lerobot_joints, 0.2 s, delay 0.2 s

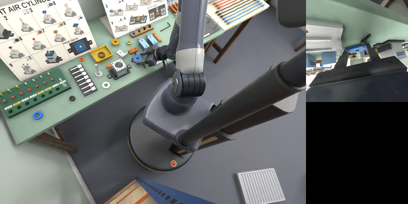R joints 50 50 131 118 48 -2, 364 -138 818, 72 16 -68, -23 97 -1, 57. Torso joints 491. Base. Camera 76 396 1608, 10 -40 -91, -85 -52 13
{"j1.pos": 50.3, "j2.pos": 49.6, "j3.pos": 131.0, "j4.pos": 117.8, "j5.pos": 47.7, "j6.pos": -1.6, "grip.pos": 52, "t1.pos": 490.7, "forward.pos": 0.0, "left.pos": 0.0, "turn_left.pos": 0.0}

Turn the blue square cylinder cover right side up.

{"j1.pos": 50.3, "j2.pos": 49.7, "j3.pos": 131.1, "j4.pos": 118.0, "j5.pos": 47.8, "j6.pos": -2.0, "grip.pos": 43, "t1.pos": 490.7, "forward.pos": 0.0, "left.pos": 0.0, "turn_left.pos": 0.0}
